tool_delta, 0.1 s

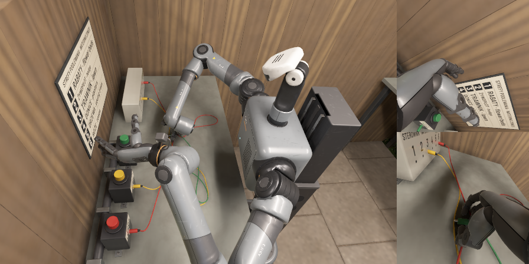R -74 919 816, -34 94 0, 18 6 98, 13, tips 17 26 108, 26 67 109, 6 44 74, -13 40 67. L -199 516 469, -53 -8 84, 79 -39 47, 96, tips 17 13 122, 29 -106 123, 6 -107 125, -18 -107 121. Base. Camera 931, 5 73 68, 100 -6 0

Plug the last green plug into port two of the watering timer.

R498500506500500500501t500500500i500499500m500500500r500499499 L500500500 B500500500
